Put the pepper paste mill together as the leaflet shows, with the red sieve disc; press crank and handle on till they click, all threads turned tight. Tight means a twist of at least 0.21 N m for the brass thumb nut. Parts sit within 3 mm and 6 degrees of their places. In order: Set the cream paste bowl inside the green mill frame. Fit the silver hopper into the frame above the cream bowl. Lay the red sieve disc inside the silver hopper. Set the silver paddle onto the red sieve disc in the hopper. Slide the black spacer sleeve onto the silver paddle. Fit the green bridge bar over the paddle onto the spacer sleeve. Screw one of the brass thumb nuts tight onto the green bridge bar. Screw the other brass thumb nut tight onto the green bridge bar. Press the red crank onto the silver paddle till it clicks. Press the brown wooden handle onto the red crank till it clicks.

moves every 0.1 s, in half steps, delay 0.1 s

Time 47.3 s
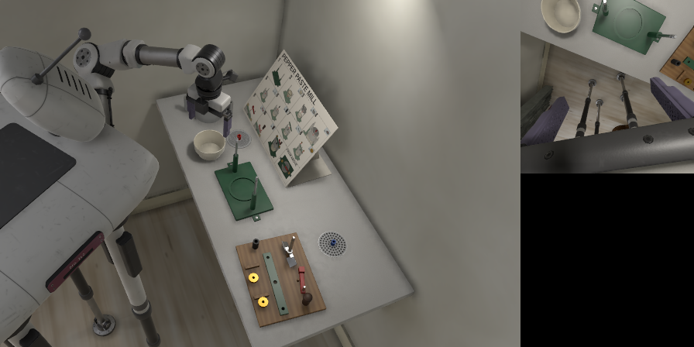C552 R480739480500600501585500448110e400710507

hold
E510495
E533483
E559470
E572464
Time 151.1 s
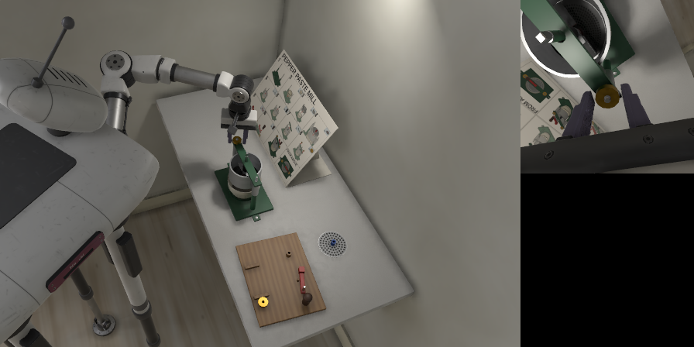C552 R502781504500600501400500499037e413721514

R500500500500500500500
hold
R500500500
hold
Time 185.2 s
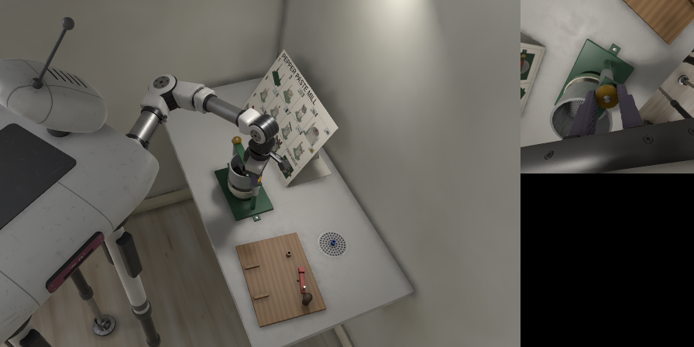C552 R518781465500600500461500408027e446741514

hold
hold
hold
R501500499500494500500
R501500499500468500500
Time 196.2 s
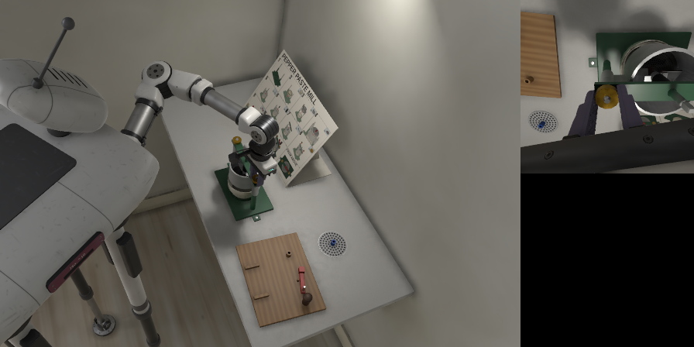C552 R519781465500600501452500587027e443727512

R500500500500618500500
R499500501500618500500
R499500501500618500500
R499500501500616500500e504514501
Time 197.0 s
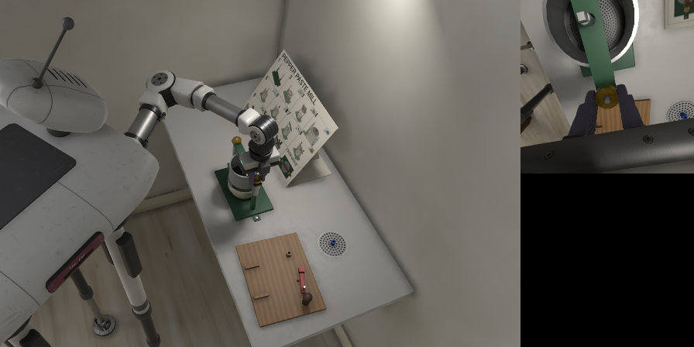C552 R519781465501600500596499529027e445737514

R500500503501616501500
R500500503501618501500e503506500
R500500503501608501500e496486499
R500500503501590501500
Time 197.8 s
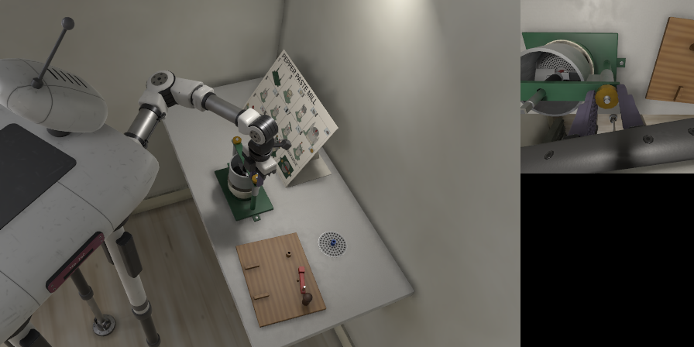C552 R518782465501600500559500419027e445737514

R501500501501512501500
R501500501501524501500
R501500501500530500500
R501500501500532500500
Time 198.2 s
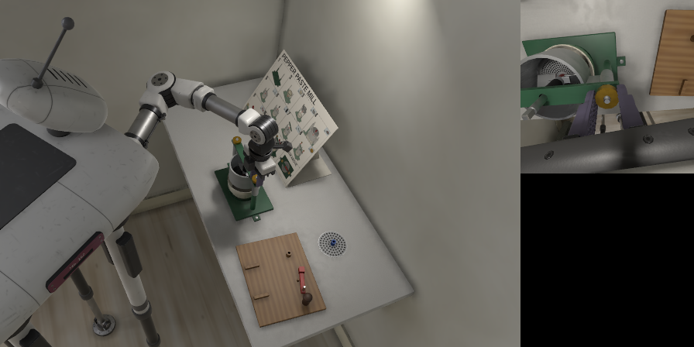C552 R518782465500600500549500413027e445738514

R501500501500532500500
R501500501500528500500
R501500501500518500500
hold
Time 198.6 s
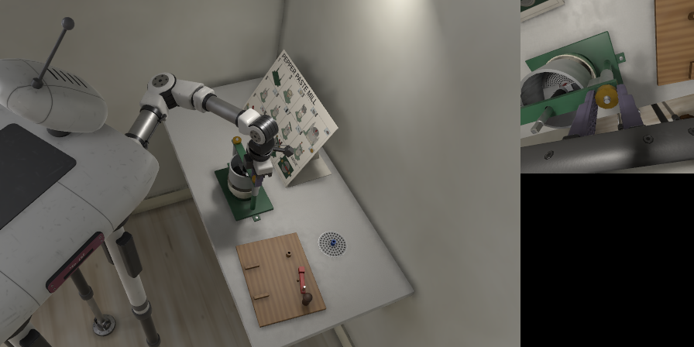C552 R518782465500600500529500404027e446739514

hold
R501500501500500500515
hold
hold
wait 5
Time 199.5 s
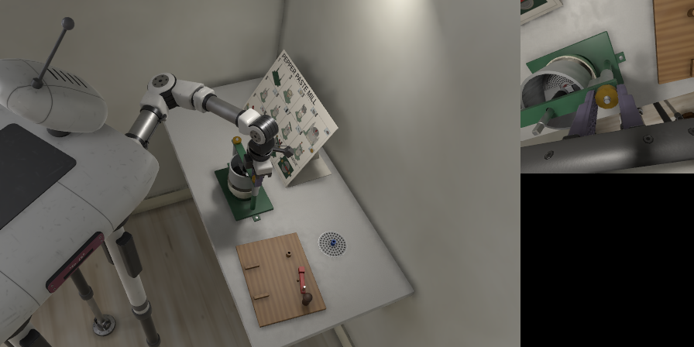C552 R518782465500600500527500404031e446739514

hold
hold
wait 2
R500486500e496470496
R503472494500502500497e496444490
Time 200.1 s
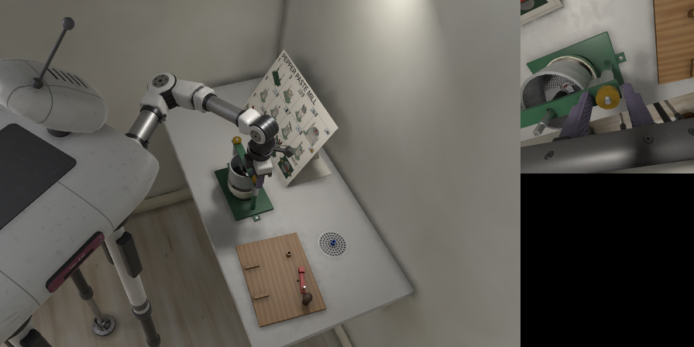C552 R519781465500600500527500404042e446739514

R519468469500504503500e528450480
R540474441500506503500
R557492418500508506500
R564510406500510506496
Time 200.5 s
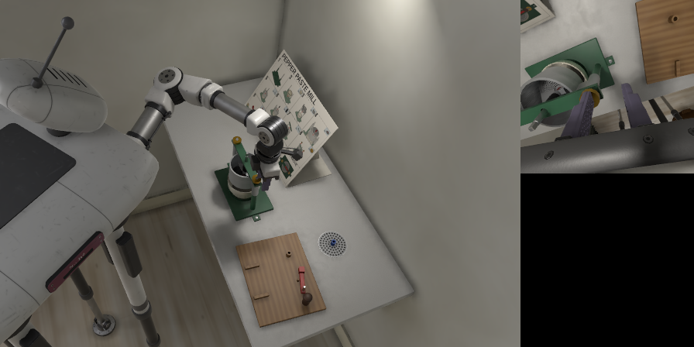C552 R525775457498600500524501403039e452730510

R565526401500512506500
R562536404499512504500
R561548408497512506500
R559556413497510506500
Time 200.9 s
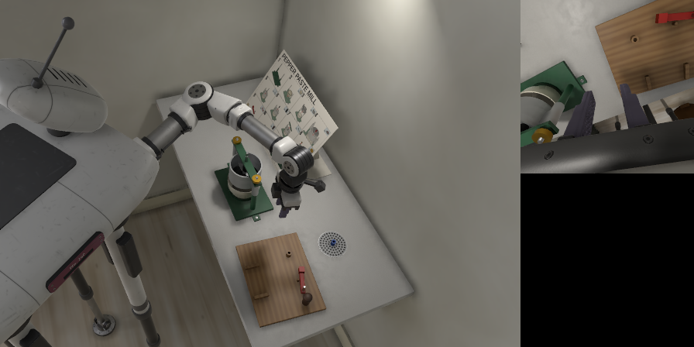C552 R539782436493600500515501401035e474731497

R557564416499510504500
R554568419499512504496
R550568426499510504500
R543564436499508504500
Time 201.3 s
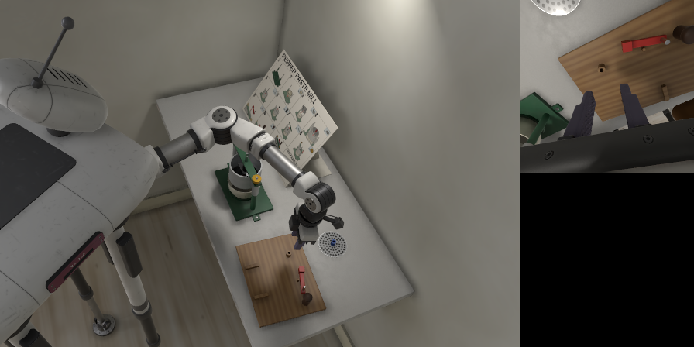C552 R551795417488599500507501400035e491738481

R530552454500508503500
R519538474499506501500
R510522487
R503512494
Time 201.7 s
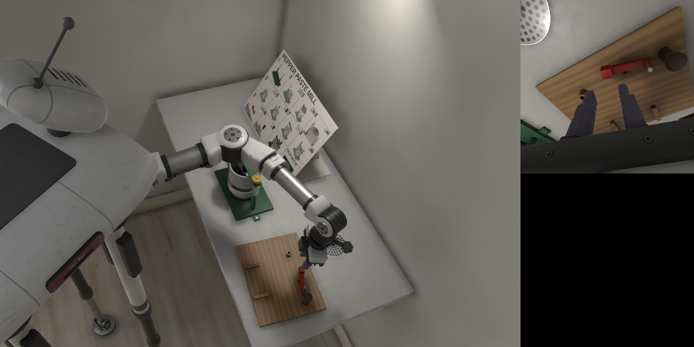C552 R557806409486599500502500400031e499745469

R501504499
hold
hold
R501510501
R500522503
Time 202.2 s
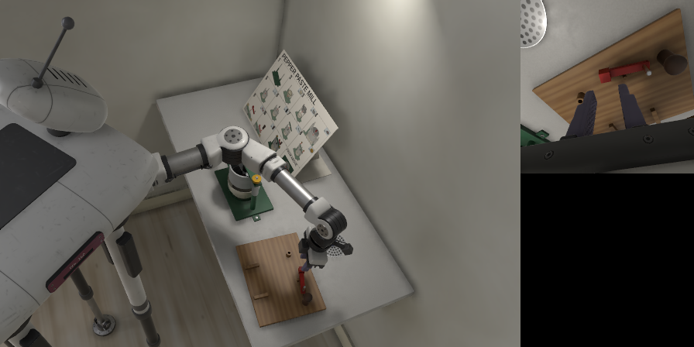C552 R557807408486599500502500400031e499746468

R500538503
R500548503
R501544501
R501530501
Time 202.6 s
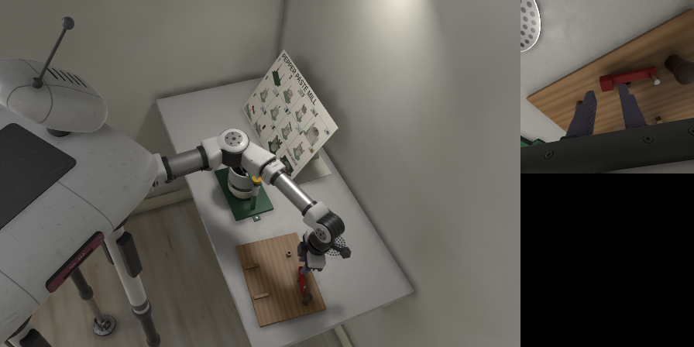C552 R557814409486599500502500400031e499749469

R500516500
R500508500
hold
hold
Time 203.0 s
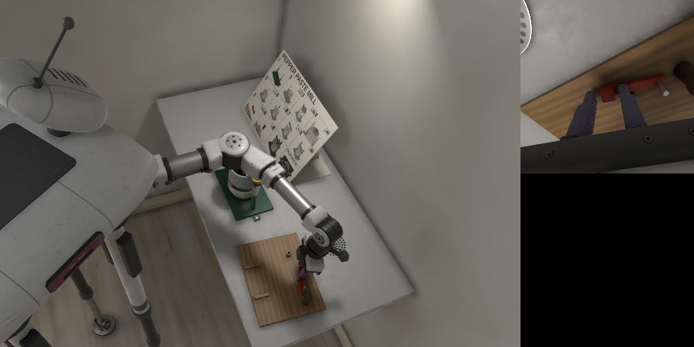C552 R558818409486599500502500400031e500752469

R499500499500498500469
hold
R500500500
hold
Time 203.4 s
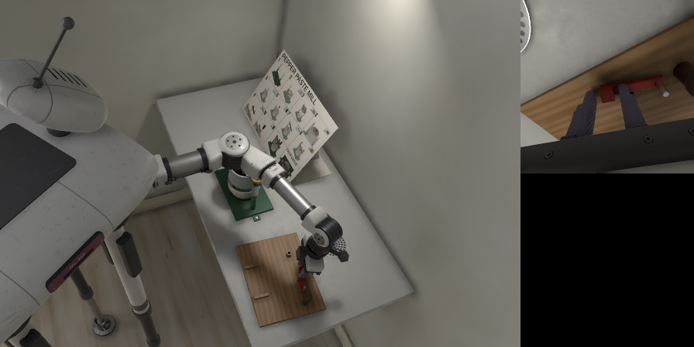C552 R557819409486599500503500400031e500752469

hold
hold
hold
hold
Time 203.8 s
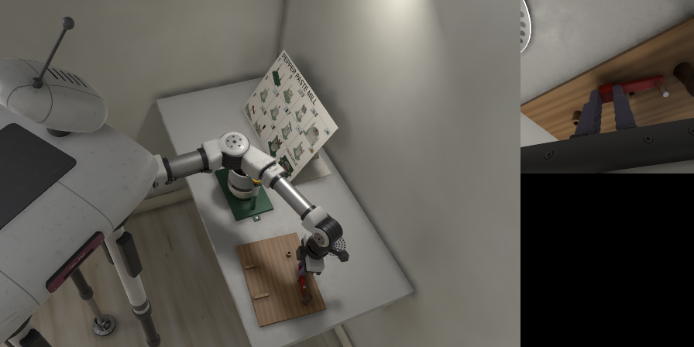C552 R557819409486599500503500400016e500752469

R499486501
R494468509
R485448527500496500500
R472432546500494500500
